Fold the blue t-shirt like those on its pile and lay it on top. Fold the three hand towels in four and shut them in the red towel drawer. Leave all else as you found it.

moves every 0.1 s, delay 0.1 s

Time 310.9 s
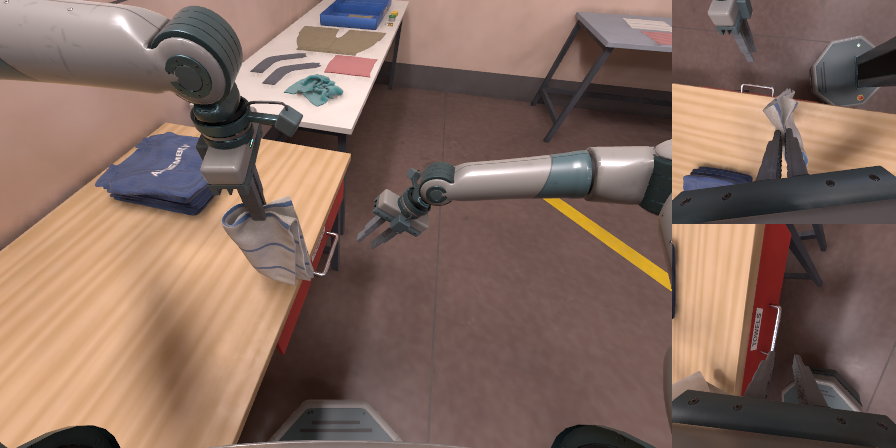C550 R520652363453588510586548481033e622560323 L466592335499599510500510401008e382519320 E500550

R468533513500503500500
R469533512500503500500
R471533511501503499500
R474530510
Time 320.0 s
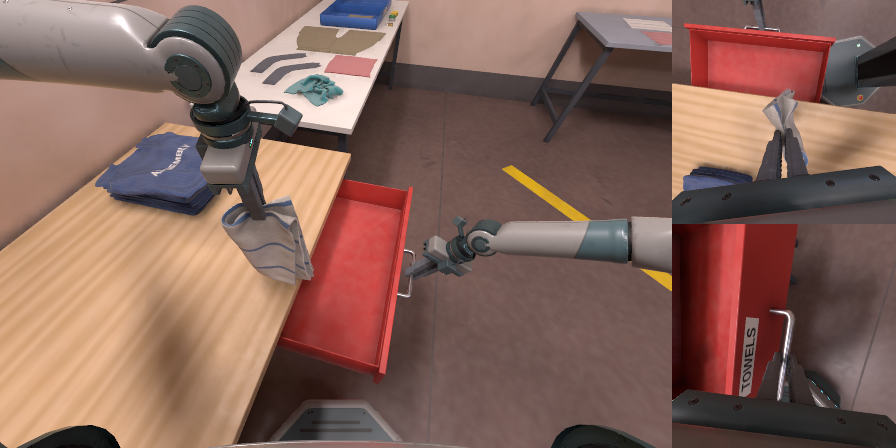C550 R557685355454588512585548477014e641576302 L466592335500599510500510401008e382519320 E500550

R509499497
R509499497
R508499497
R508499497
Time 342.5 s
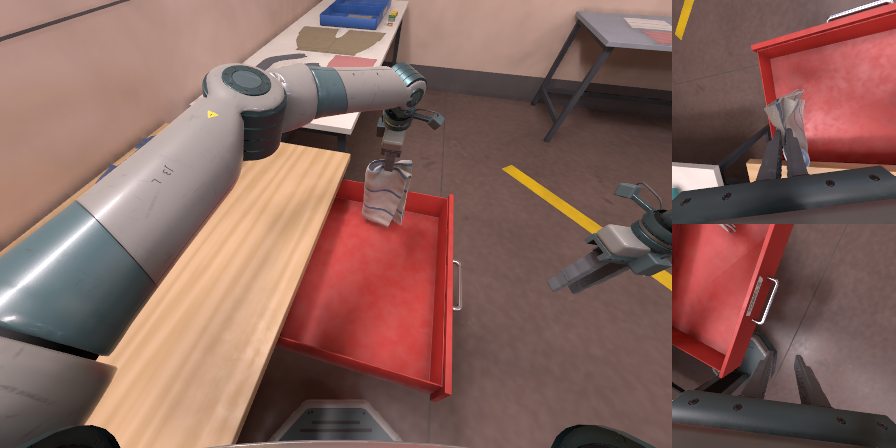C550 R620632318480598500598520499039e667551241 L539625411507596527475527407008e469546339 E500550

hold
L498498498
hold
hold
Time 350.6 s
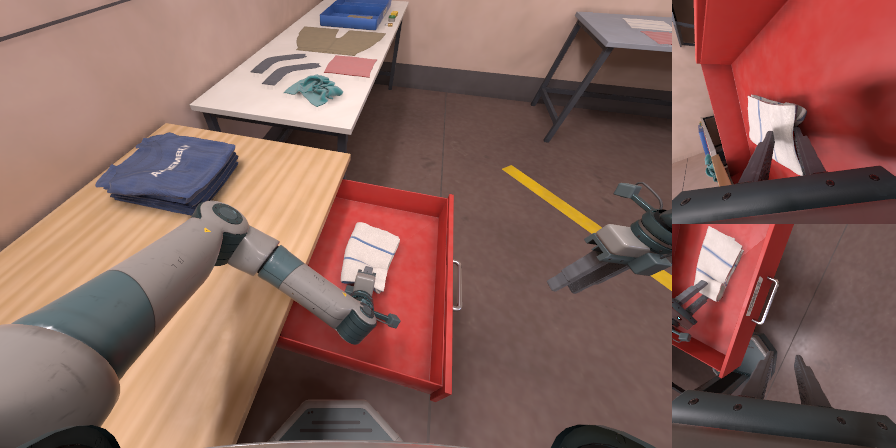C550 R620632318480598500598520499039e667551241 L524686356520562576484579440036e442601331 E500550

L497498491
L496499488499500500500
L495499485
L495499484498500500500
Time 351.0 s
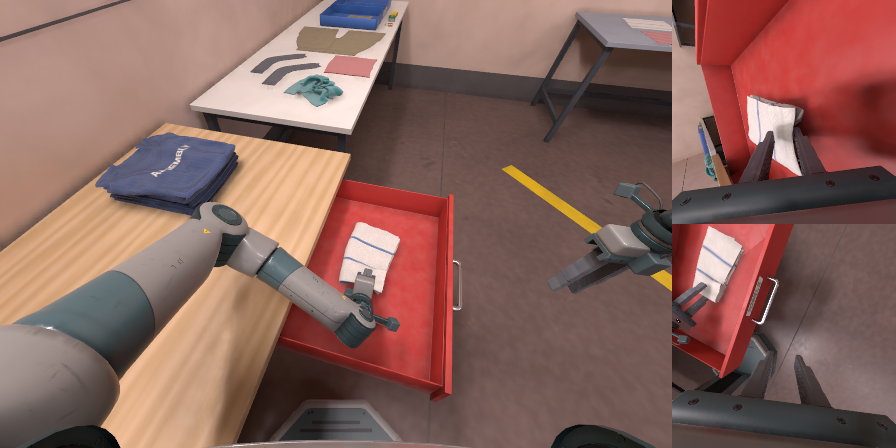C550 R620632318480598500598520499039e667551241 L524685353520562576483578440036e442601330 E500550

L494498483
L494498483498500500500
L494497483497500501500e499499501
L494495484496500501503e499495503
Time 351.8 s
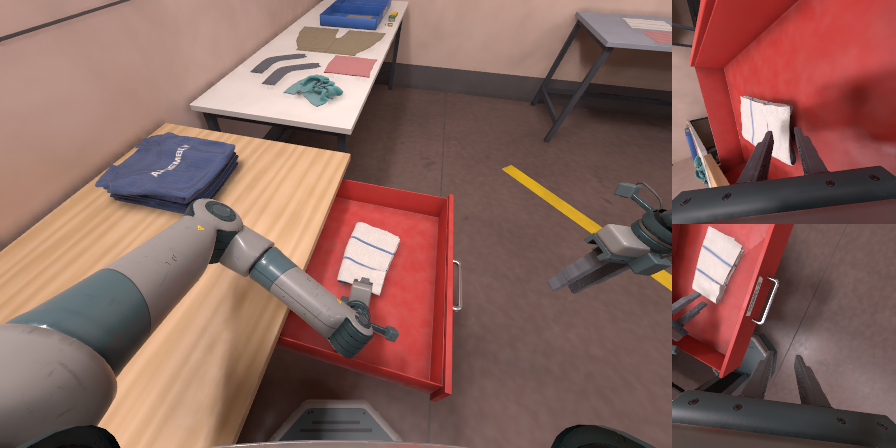C550 R620632318480598500598520499039e667551242 L520681343519569570482572433039e439600331 E500550

L490465488489500503500
L488464489488500504503e488467514
L486464490486500504500e486461515
L483463490485500504500
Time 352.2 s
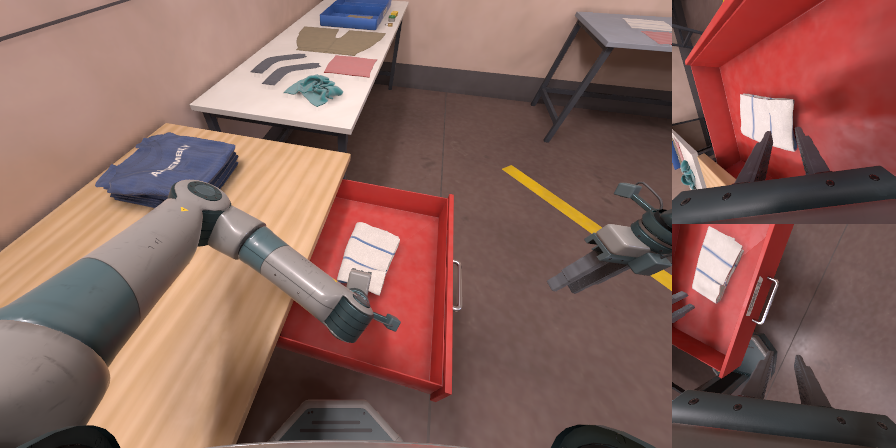C550 R620632318480598500598520499039e667551242 L517670340516578560479562425042e435591335 E500550

L478462492484500504500
L475460493484500504500
L470459495484500504500
L468457497484500504500
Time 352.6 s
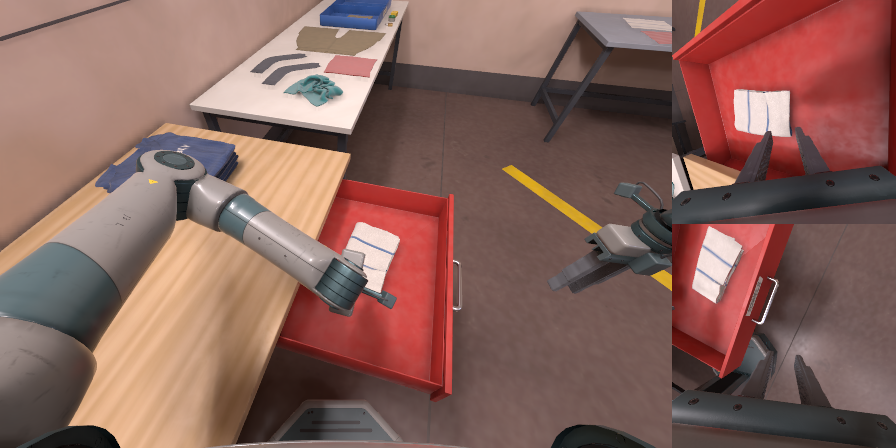C550 R620632318480598500598520499039e667551241 L510658337513588546477548415042e428578339 E500550

L464455498484500505500
L462454499485500505500
L462455500486500504500
L463458501487500504503e461456493
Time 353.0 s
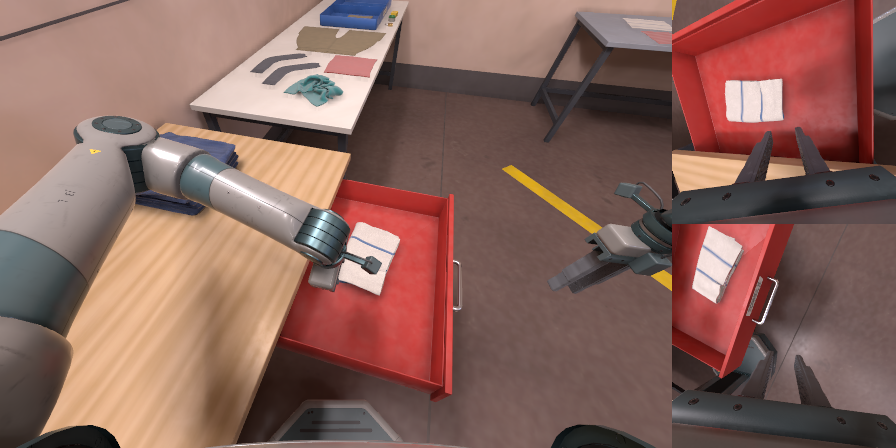C550 R620632318480598500598520499039e667551241 L499644337508595530475531408042e416563340 E500550

L468464501488500503500e467463492
Re500500501 L474471501491500502500e475471492
L483481500494500502500
hold
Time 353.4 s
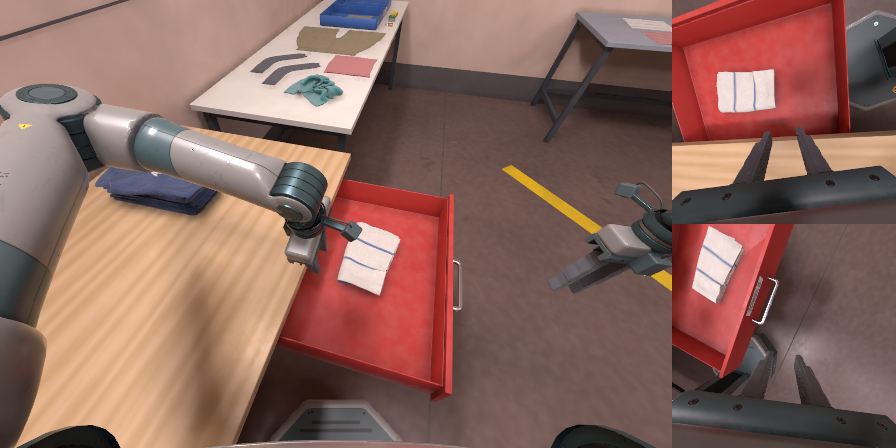C550 R620632318480598500598520499039e667551241 L490633337505598518474519405045e405550337 E500550

hold
hold
hold
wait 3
B500500501
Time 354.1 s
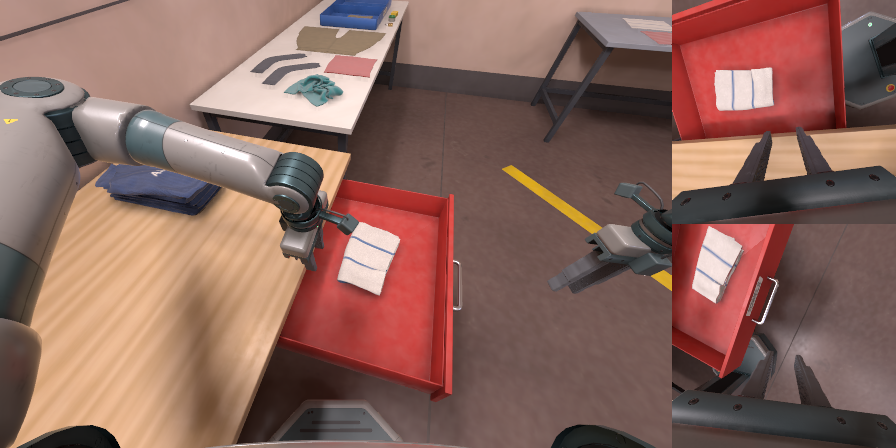C550 R620632318480598500598520499039e667551241 L488632337504599517474517405045e403548337 E500550

B497502507
B492505519
B486508534
B481511547
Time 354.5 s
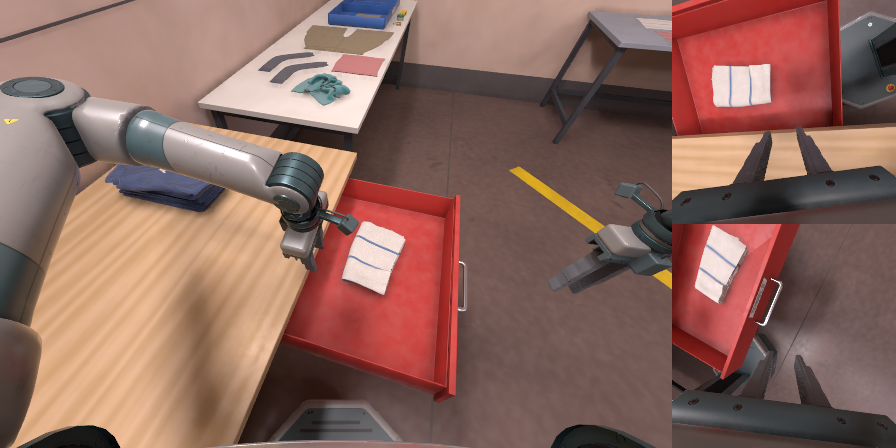C550 R620632318479598500598521499039e667551239 L488632337504599516473517405045e404548338 E500550

B477513558
B473515567
B470516574
B468517578
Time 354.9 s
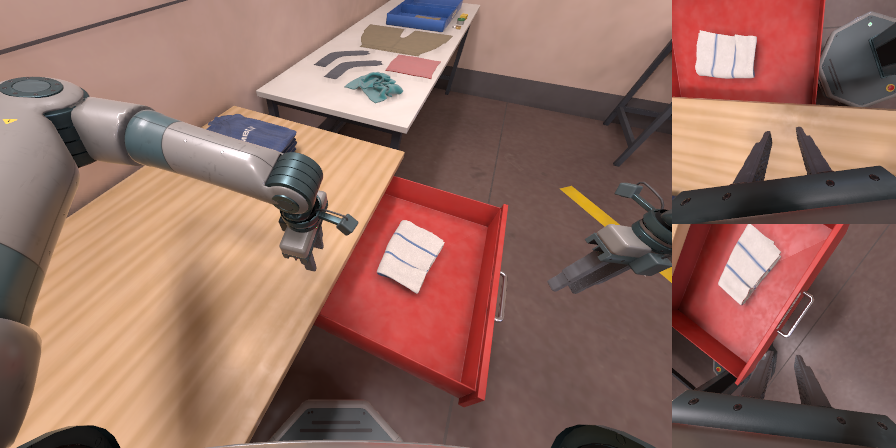C550 R620632318480598500598520499039e669551238 L488632337504599517474517405045e407548340 E500550

B468517579
B469517577
B471516572
B474514564
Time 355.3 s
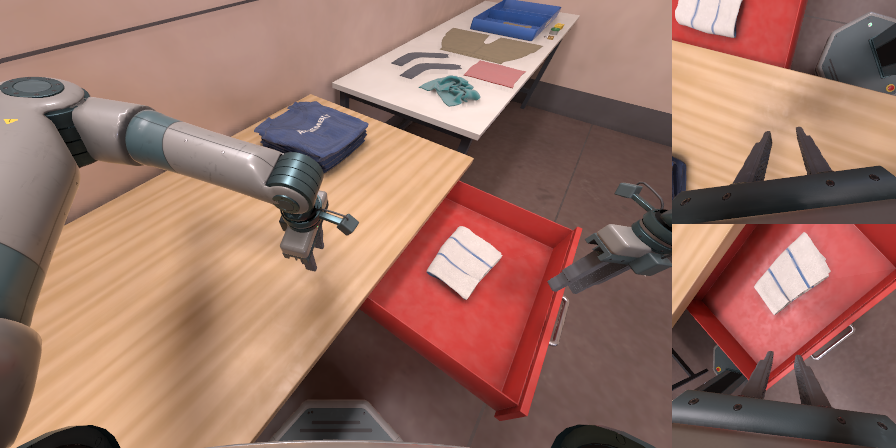C550 R621631318480598500598520499039e669551238 L488632337504598517474517405045e407548341 E500550

B478512554
B483510542
B489507529
B495503515
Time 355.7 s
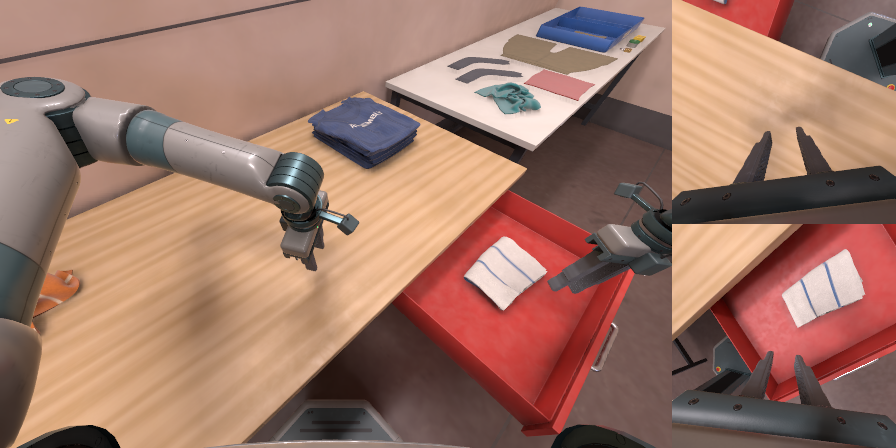C550 R621631319480598500598520499039e668551241 L489632338504598517474517405045e405548339 E500550

B498503509
B498507516
B495513530
B492519545
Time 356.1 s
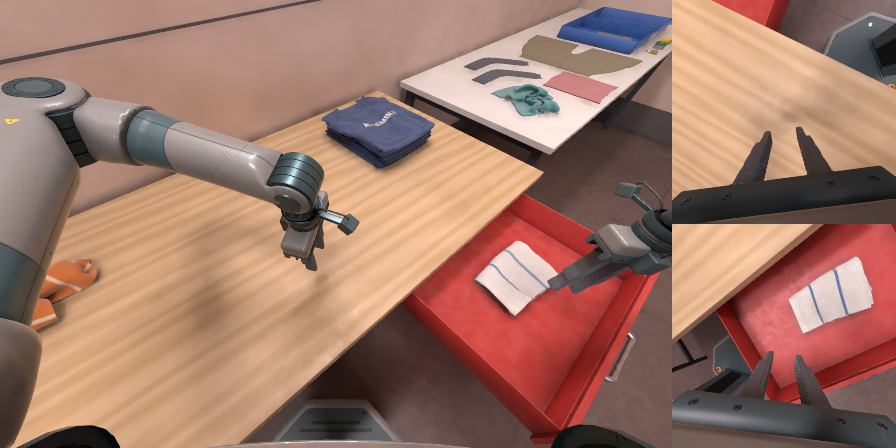C550 R620632318479598500598521499039e666551239 L488632337504599517473517405045e403548338 E500550

B490525557
B488529566
L500499499500500499500 B487531573
L501499499 B486532577
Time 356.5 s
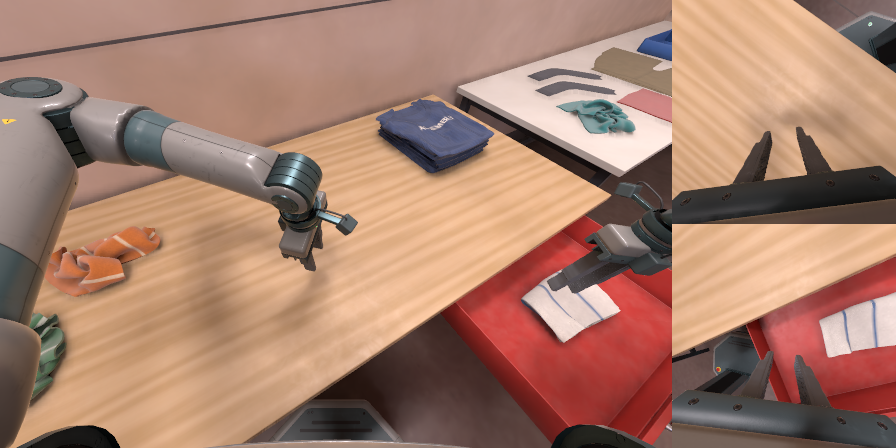C550 R620631318480598500598520499039e669551237 L488632337504599517474517405045e407548339 E500550

B486533578
B486532576
B487530572
B488527564
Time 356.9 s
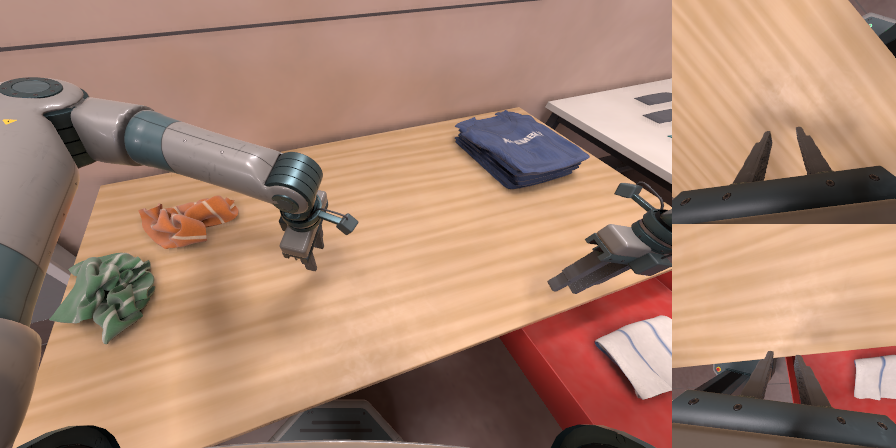C550 R620631318480598500598520499039e670551237 L488632337505598517474517405045e408548339 E500550

B490523554
B493517541
B496511528
B498505513
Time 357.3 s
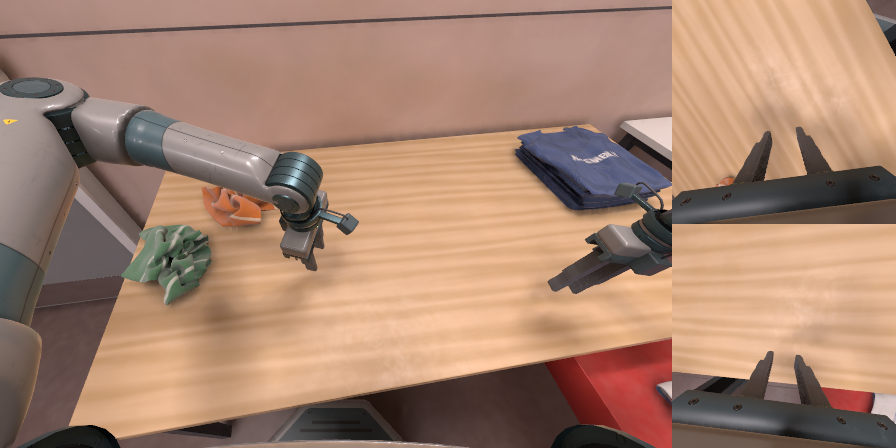C550 R621631318480598500598520499039e669551240 L489632338505598517474517405045e405548338 E500550

B500504510
B502508517
B504514532
B506521545
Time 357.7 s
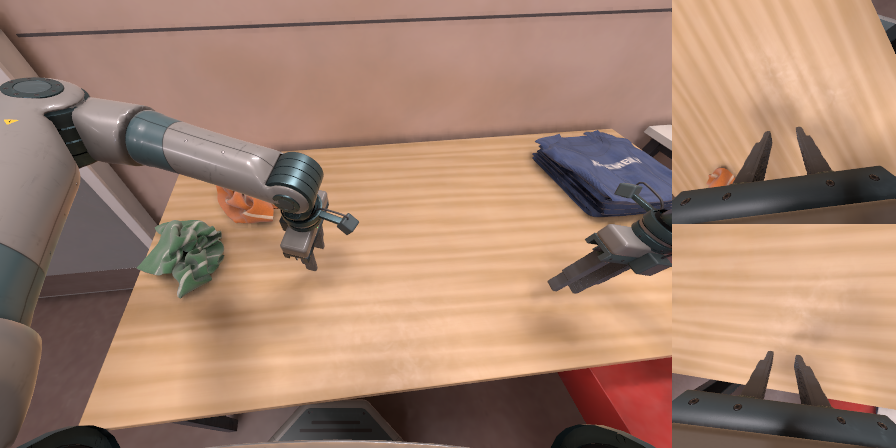C550 R620632319479598500598521499039e666551240 L488631338504599517474517405045e403548338 E500550

B508526558
B508531567
B508533574
B508535577
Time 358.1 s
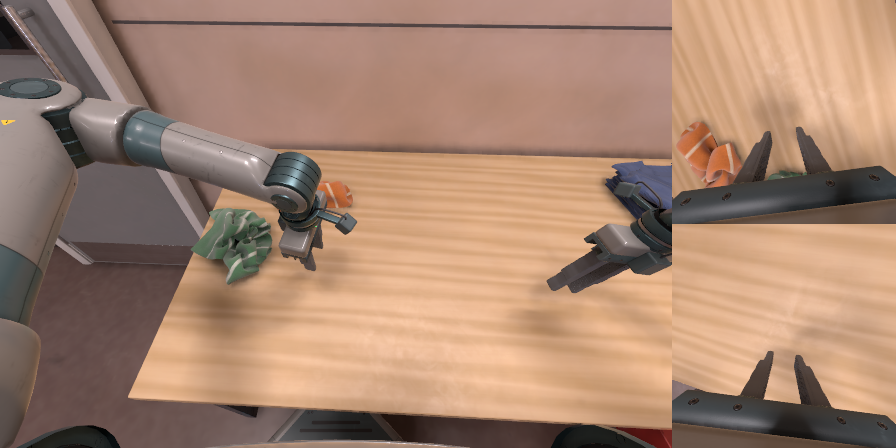C550 R620632318480598500598520500039e669551236 L488632337505599516474517405045e407548338 E500550

B509535578
B508534576
B508532571
B507529563
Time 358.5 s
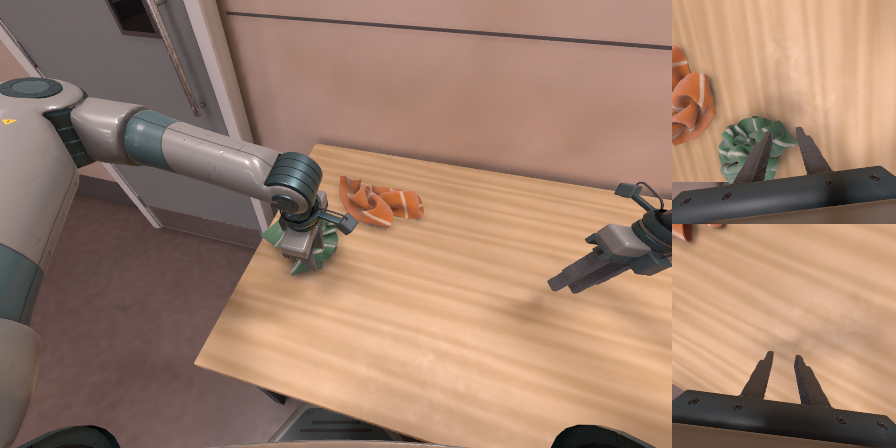C550 R620632318480598500598520499039e670551236 L488632337505599517474517405045e407548338 E500550

B506524553
B505517540
B503511526
hold
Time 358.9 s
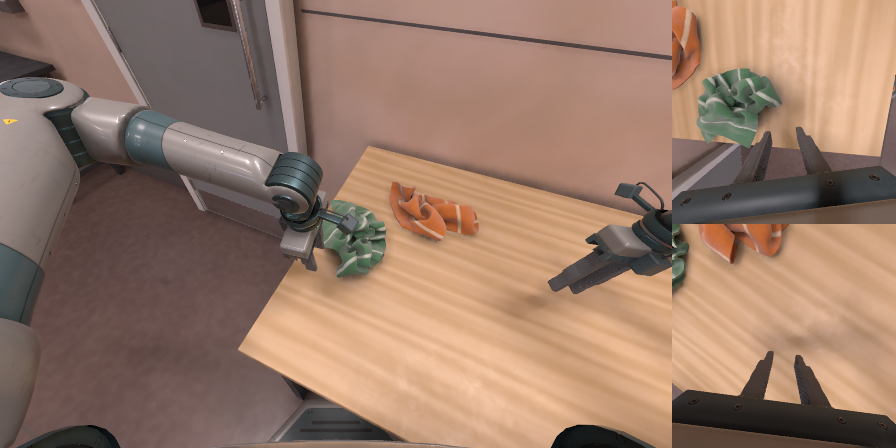C550 R621631318480598500598520499039e669551239 L489632337505598517474517405045e406548337 E500550

hold
hold
hold
hold
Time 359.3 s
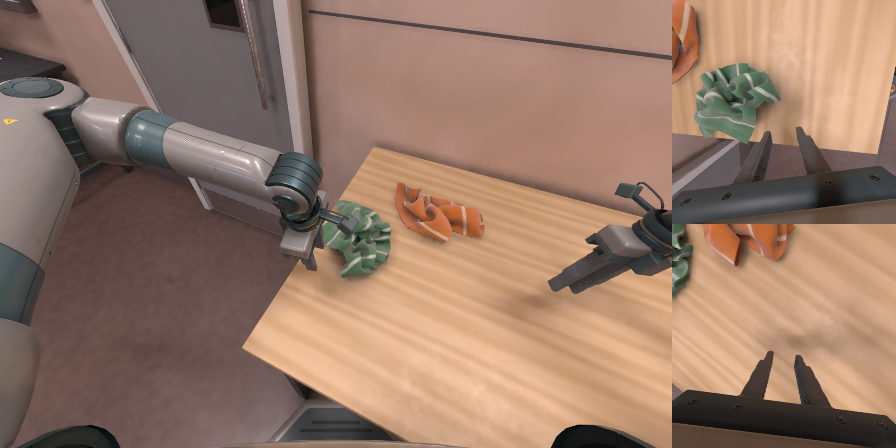C550 R620632318480598500598520499039e667551241 L488632337505598517474517405045e402548337 E500550

hold
hold
hold
hold
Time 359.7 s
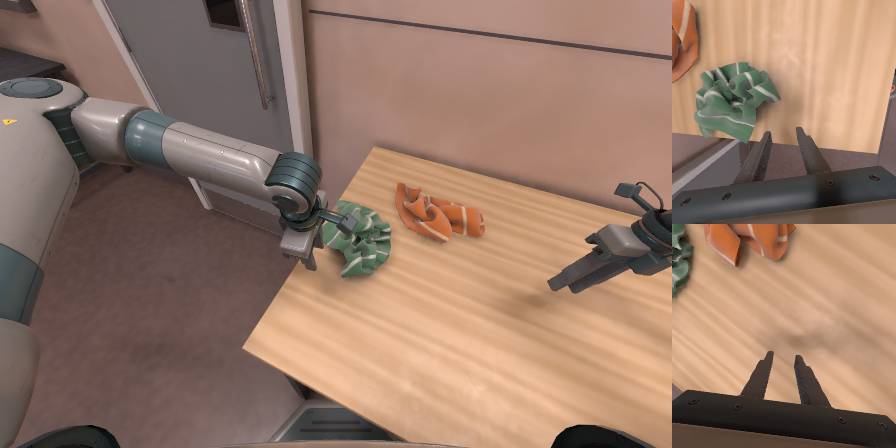C550 R620632318480598500598520499039e667551241 L488632337505598517474517405045e403548337 E500550

R497498503500496500500 L498499502500498500500
R494496507500492499500 L497499505499497500500
R490494512501486498500 L495499509499494499500
R488492516501483498500 L495500512498492499500
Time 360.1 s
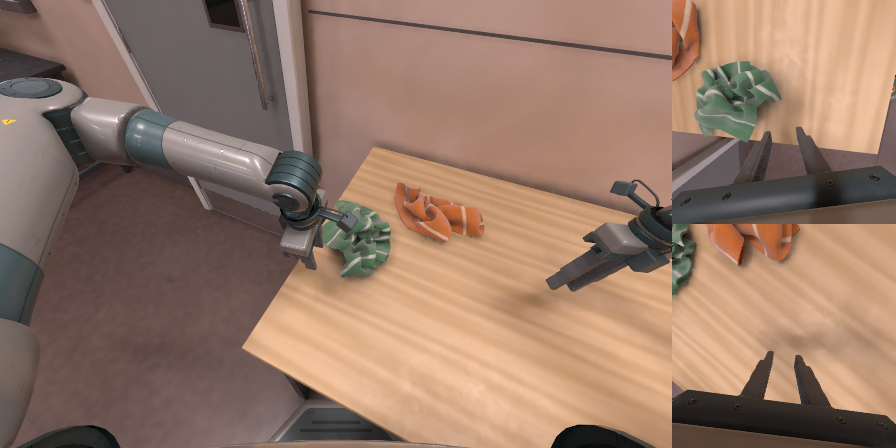C550 R619631320480598499598520504039e667551243 L488632339504599516476517404045e402548337 E500550

R486491519501480498500 L494500514498490499500
R485490520501478498500 L494500516498489500500
R484490521502477498500 L494500517498488500500
R484491521502477498500 L494500518497488499500
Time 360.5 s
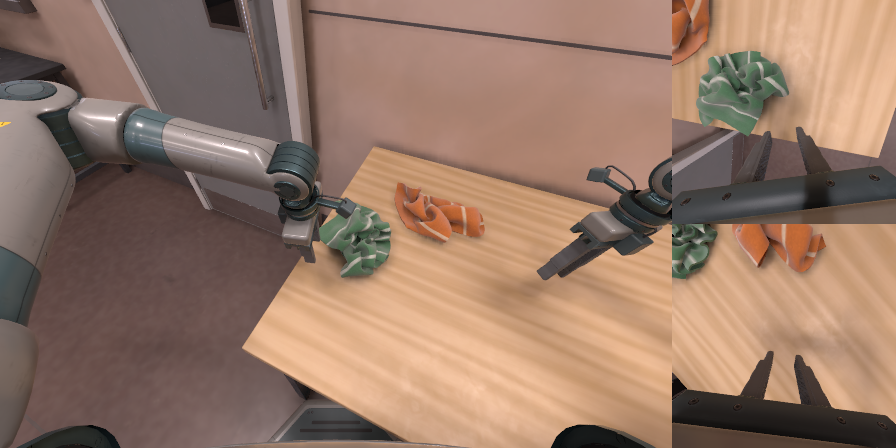C550 R615629326483598496595518526039e666552252 L486632343503599514486515402045e401549336 E500550

R484491521502477498500 L495500518497488499500
R484491521501477497500 L495500518497488499497
R483490521501477497500 L496501518498487499500
R483491521501477497500 L496501517498487499500
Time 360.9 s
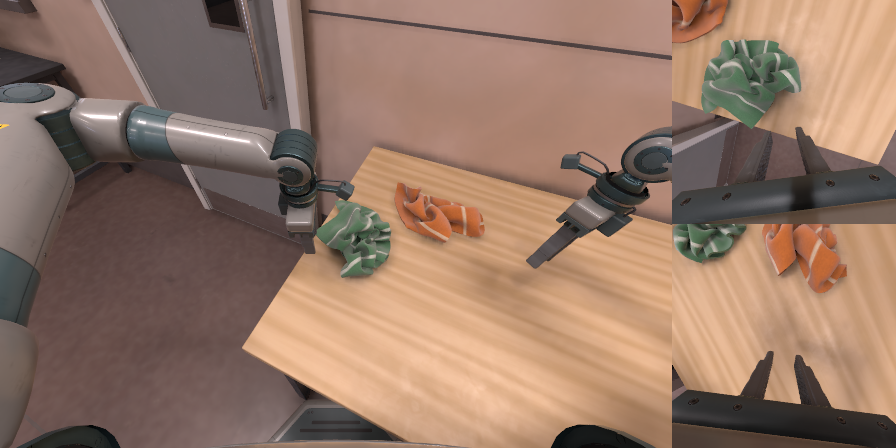C550 R611626333486599493585515550039e664552263 L485632349502599511500511401042e400549336 E500550

R482491521502477498500 L497502517498487499500
R482491521502477498500e488495535 L497502516497488499500
R482491521502477498500e487495533 L499502516497488499500
R482490521502477498500 L499502515497487499500
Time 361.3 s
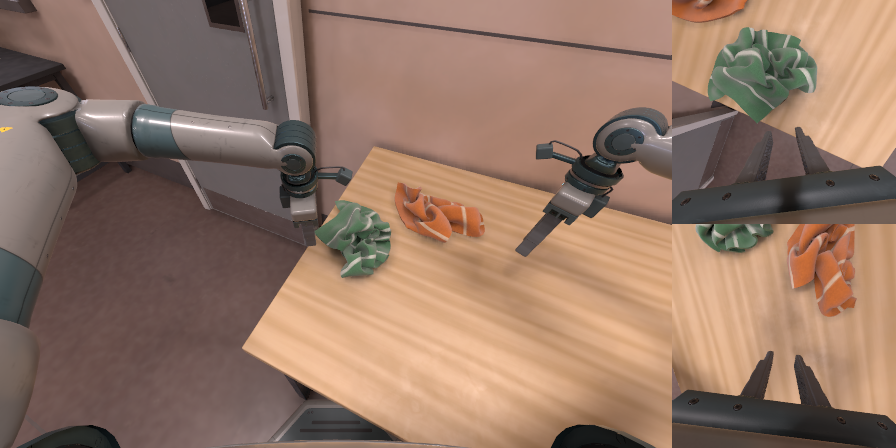C550 R605624340491599492570512570039e660552274 L484633355502600508514508401042e400551335 E500550

R482491520502477498500 L500502515498487499500
R482491521502477498500 L501502515498487500497
R481491521502478499500 L502502514498488500500
R481491521503477499500 L503503514497488499500
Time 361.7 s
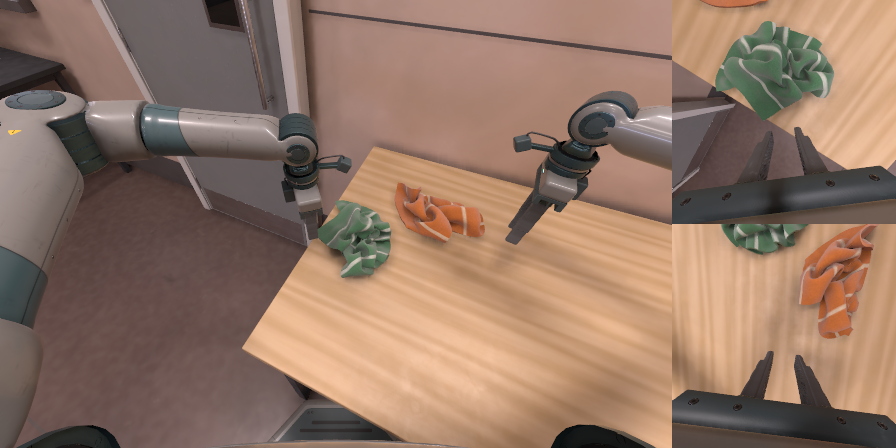C550 R600621347495600492550510586039e656550284 L485634360501600505528505404039e402552336 E500550

R481491521503478500500 L503505514497487499500
R480491520503477500500 L503507514498487499500
R479491521503477500500 L504509513498487499500
R480492521503477499497 L504511513498488499500e513508504
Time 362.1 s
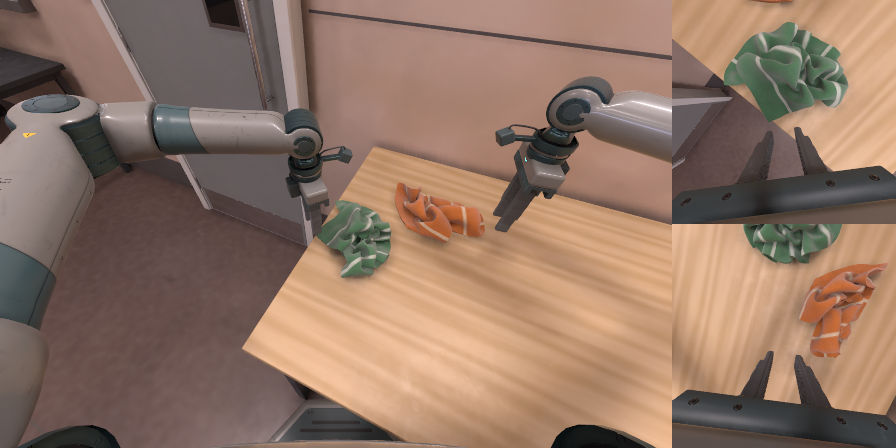C550 R594619354497600494527507596039e652550292 L486636365502600502541501409039e404554337 E500550

R480492521503477499500 L504513513497488499500e513507504
R479492521503477499500e482495525 L504514513497487499497e514509504
R479491521503477500500e481495525 L504515512498487499500
R479491521503477500500e482495523 L504515512498488499500
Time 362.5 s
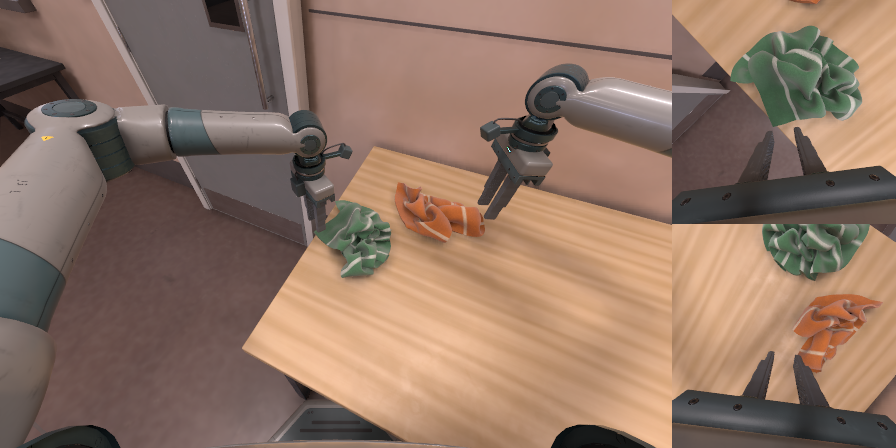C550 R588616361499600496501504600036e646549300 L487640369502600499554498416036e408556338 E500550

R478491520503478500500e481497523 L504515511498489499500
R479492519503479499500e482498521 L503514510498490500500
R482493516503482499500e483498519 L503512508499492500500
R485494513502485499500e486497515 L503509506499493500500
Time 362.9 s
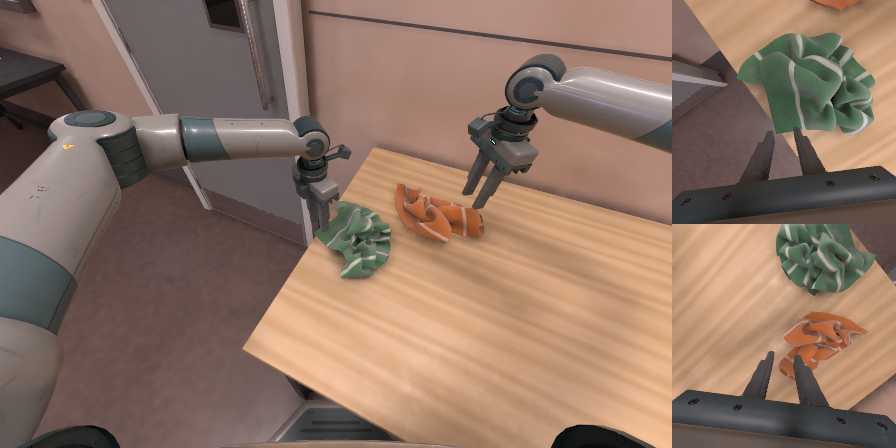C550 R581615368500600499477501597036e641548306 L489646373503600497564495423036e411560338 E500550

R490496508501490500500
hold
hold
hold
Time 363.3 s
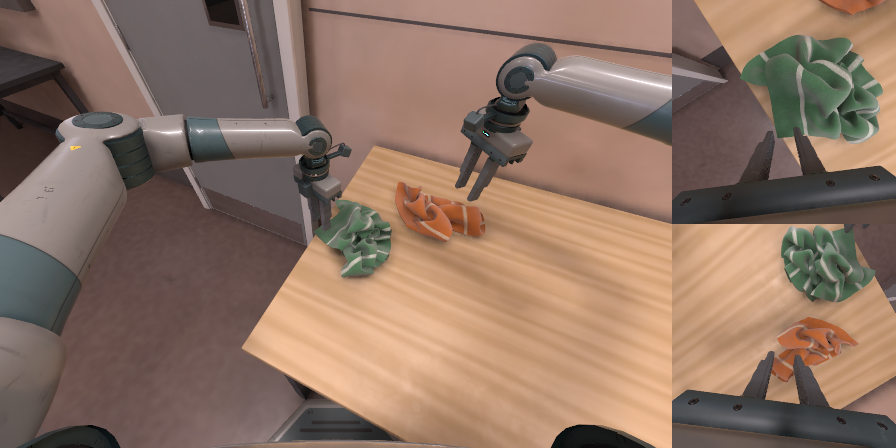C550 R578612370500600500466500594036e638545310 L490646374503600496567495426036e413561339 E500550

hold
L499503499
L499507499
L499511499
L500512499
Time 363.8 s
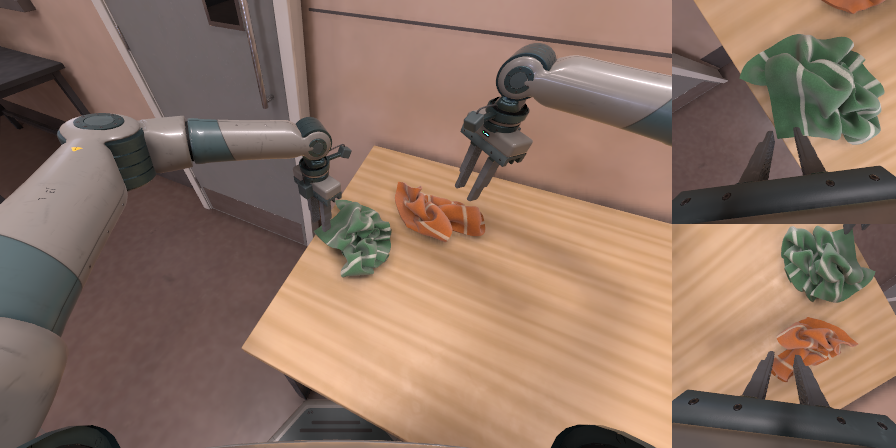C550 R578612371500600500466500594036e638545310 L490648374503600496567495426036e413562339 E500550

L500513499
L500514499
L500513499
L500511499501500499500
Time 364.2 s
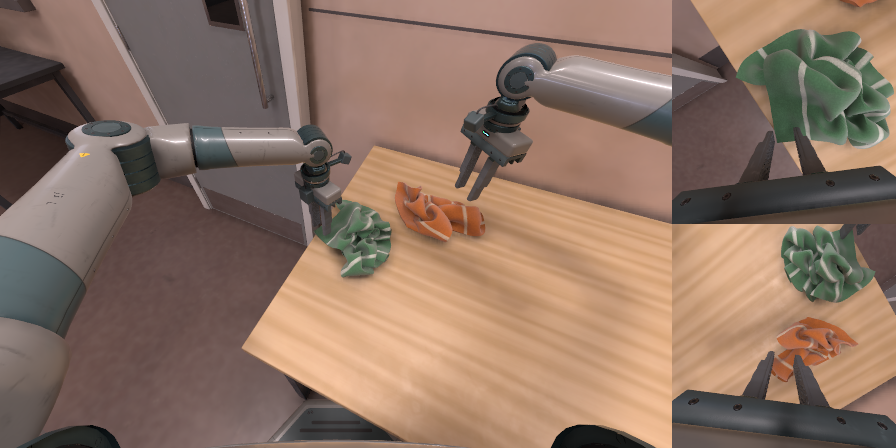C550 R578612371500600500466500594036e638545310 L490652374503600496567495426036e414564339 E500550

L500507500
hold
hold
L499500499500500500500
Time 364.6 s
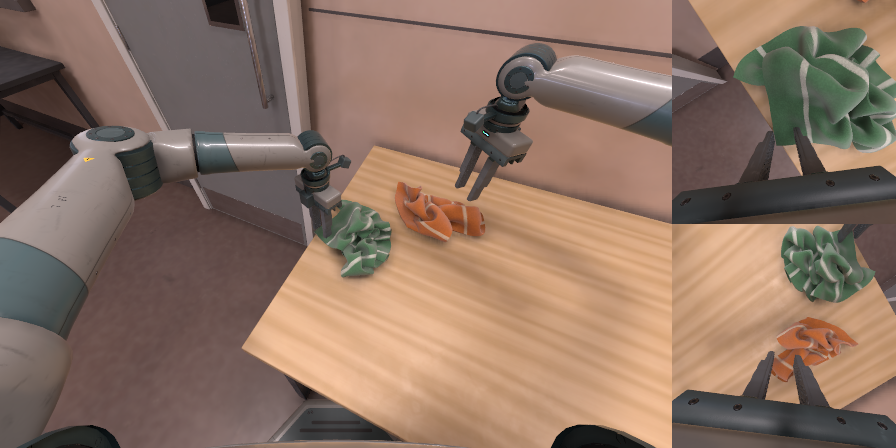C550 R578612371500600500466500594036e638545310 L490655375504600497567495426036e414566338 E500550

hold
hold
hold
hold
L499500499
L499501499
hold
L499502499
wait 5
L500502498499500500494
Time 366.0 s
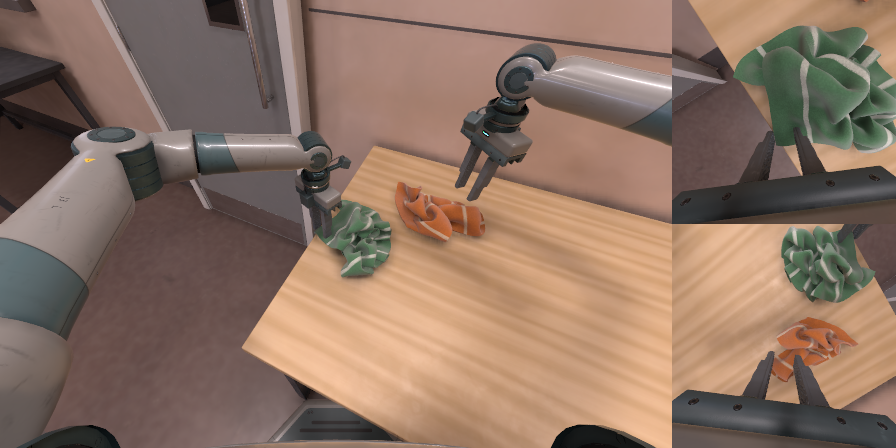C550 R578612371500600500466500594036e638546310 L490655375504600497567495426036e414567338 E500550

L500502497499500499500
L502502496498500499495
L502502495498500498500
L502502495498500498495
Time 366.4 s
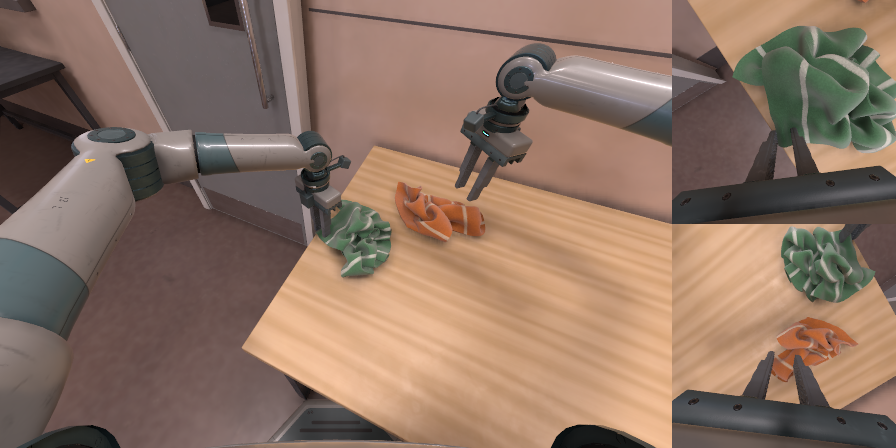C550 R578612371500600500466500594036e638545310 L490655374504600496567494426025e414567338 E500550

L502502495498500498500
L502502495498500498494
L503502494497500498500
L503501494497500498496
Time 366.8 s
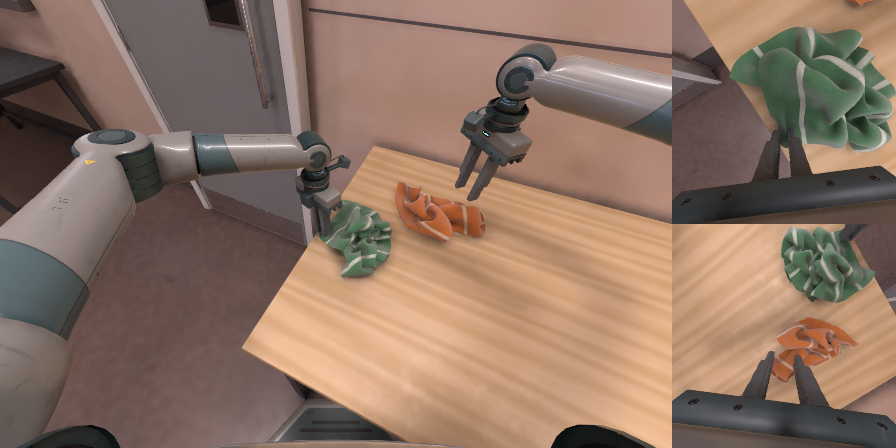C550 R578612371500600500466500594036e638545310 L491655374506600494567491427014e414568338 E500550

L502501494497500498500
L502501495498500498497
L502502496498500498500
L502502496498500498500
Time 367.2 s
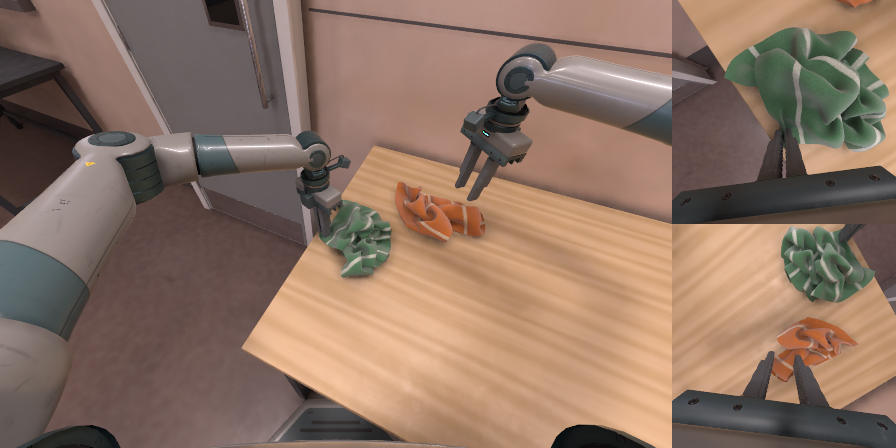C550 R578612371500600500466500594036e638545310 L492655372508599491567488427006e414568338 E500550

L501501496498500498500
L501501497498500498500
L500502498
hold
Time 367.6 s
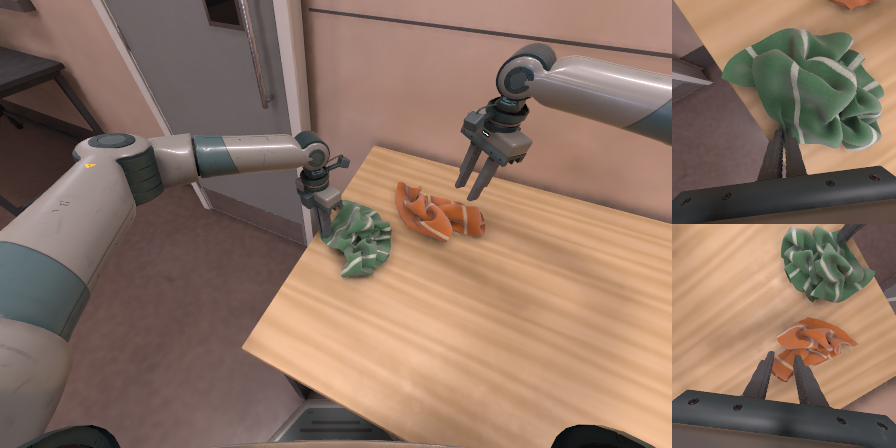C550 R578612371500600500466500594036e638545310 L493655372510599489567485427006e414569338 E500550

L499502498
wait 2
R495499502500498500500
R491499505501496500500
R485499509501492500500 L499500498
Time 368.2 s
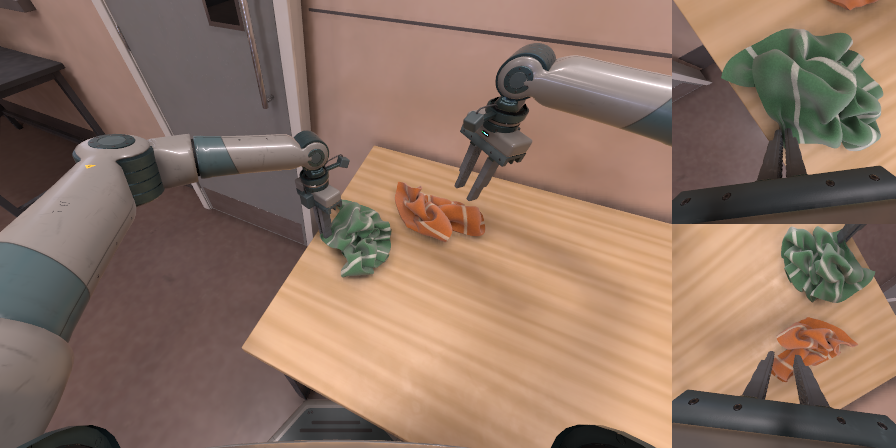C550 R578612371500600500465500594036e638545310 L493655372511599489567485427006e413569338 E500550

R480499512500490500500 L498497497
R475499515500487500500 L498494496
R471498517500486500500 L497490496500500500497
R469498517501484500500 L496486496
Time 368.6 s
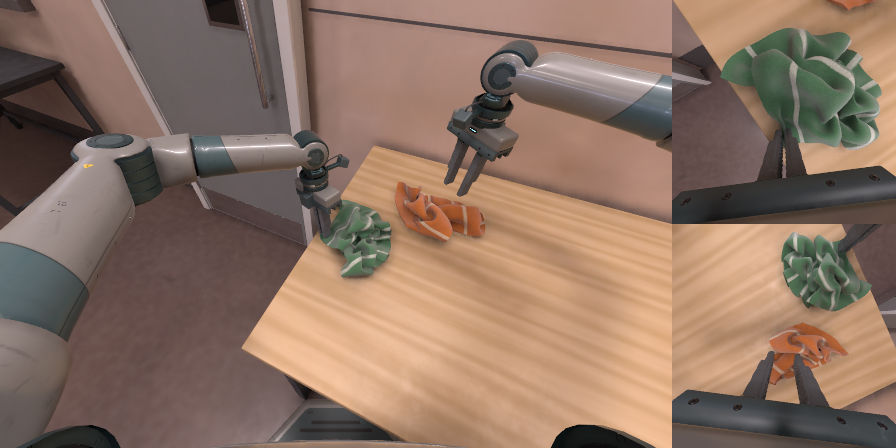C550 R572612375500600500455500589036e633546314 L493655371511599489567485427006e413569337 E500550

R468498518501483500500 L495484495
R468499517501483499500 L495483494
R468499517500483499500 L495484494
R468499517500483500500 L495484494
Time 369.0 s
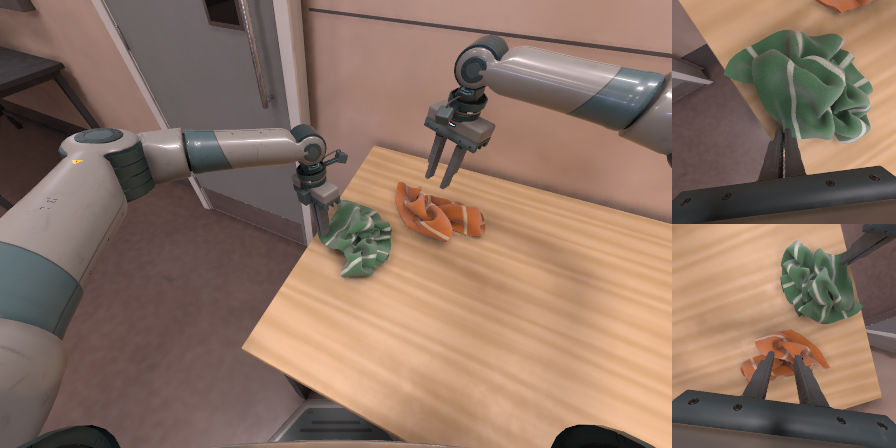C550 R562612381500600500439500579036e625546321 L492650370511599489567485427004e411567337 E500550

R468499517500483500500 L495485493
R468499516501483500500e469499519 L495485493
R468499515501483500500e469499518 L495486492499499500500
R468499514501484500500e468498517 L495486492500498500500e498494500
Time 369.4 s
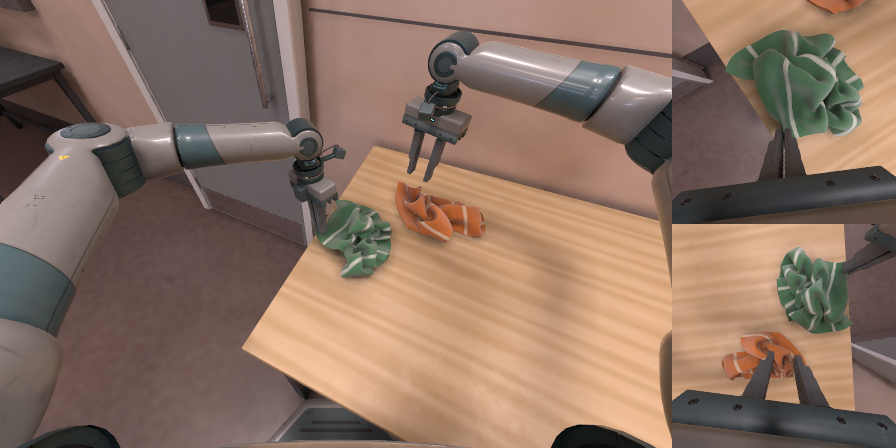C550 R552613387500600500425500566036e615546328 L490646368511599489567485427004e408565337 E500550

R469500514501484500500 L494487492500497501500e494492499
R469501514501483500500 L494488491501496501500e493492499
R469501514501483500500 L493488491501496501500
R469502513500483500500 L493488490500496501500
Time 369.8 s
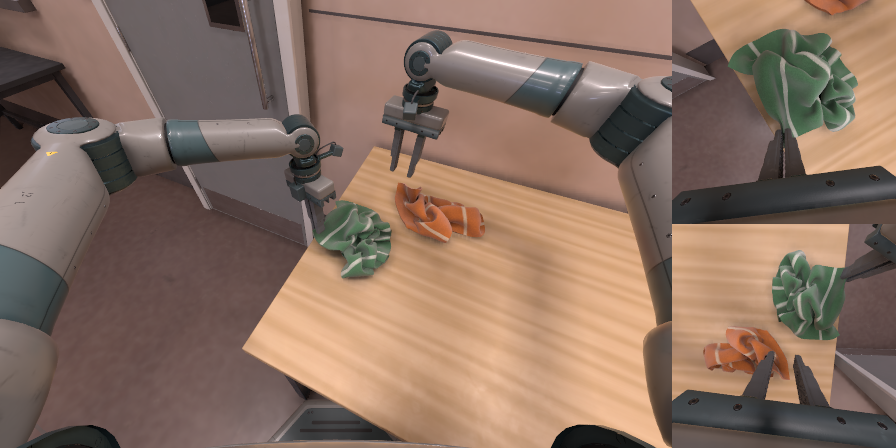C550 R542613392500600500414500551036e606546333 L489642366510599490569486429004e406562336 E500550

R469505512500483500500 L493487490500496501500
R469508511500483500500 L493488489500496501500
R470511511501483500500 L493488489501495501500
R470513511501484500500 L493489488501495501500
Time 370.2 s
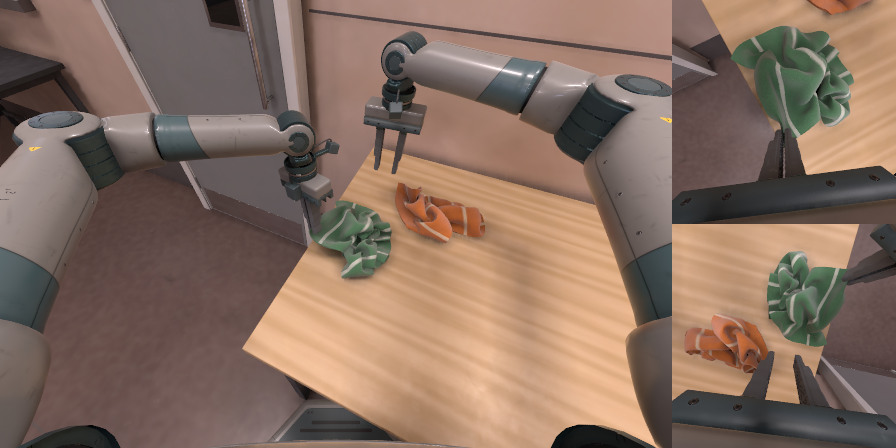C550 R532615396500600500406501534036e596548337 L486639363510599491572487432004e403559335 E500550

R469516510501483500500 L493489488501496501500
R469518509501483500500 L493489487500496501500
R469520509501483500500 L492489487500496501500
R471521508501484500500e465510507 L492490486500496501500
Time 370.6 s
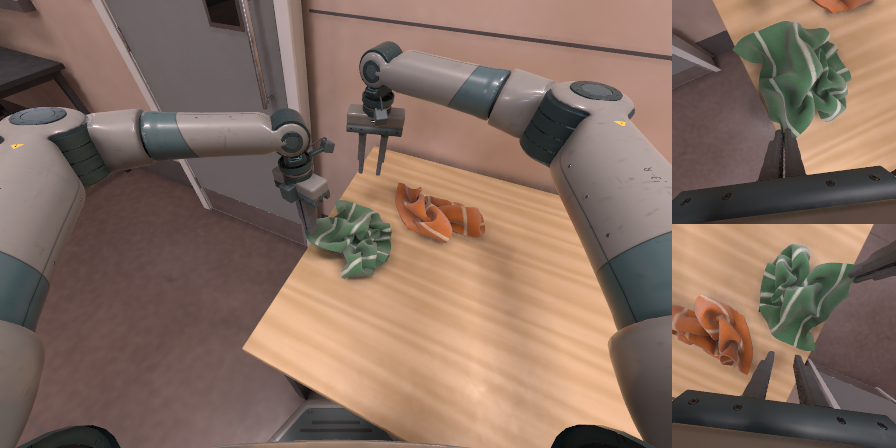C550 R522621399500600500401500516036e585551340 L484635359509599492575488435004e400557334 E500550

R471521508500484500500 L492491486501496502500
R473520506500485500500 L493492487501496502500
R476518505500486500500 L493492488501496501500
R481516504501489500500 L494494490500497501500
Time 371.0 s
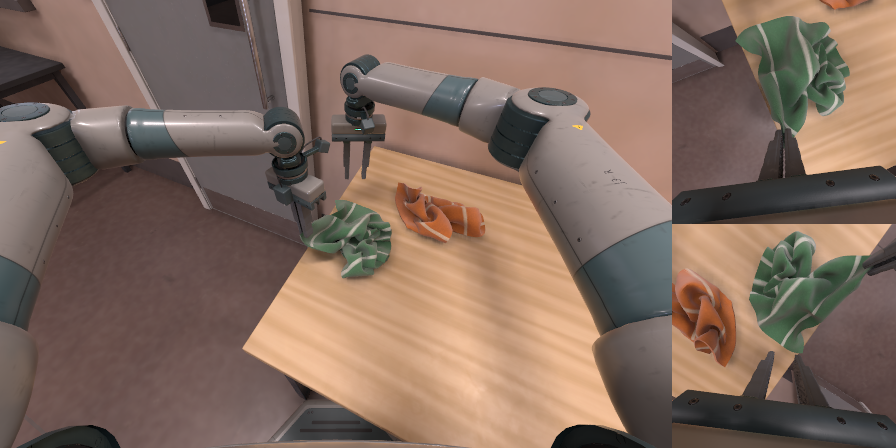C550 R513628402501600500400501498036e575554342 L482633355508600494578490439004e397555333 E500550

R485512503501491501500 L496495491500498501500
R491507501 L498497494500498501500
hold
L500498498
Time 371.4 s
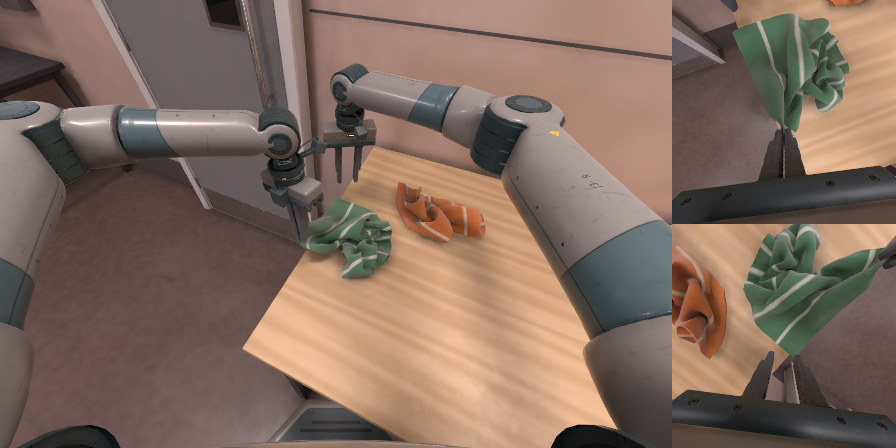C550 R508632403500600500401500488036e569557343 L480631353507600494580491440004e395554332 E500550

R500499499
hold
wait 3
R502499498 L501500499
hold
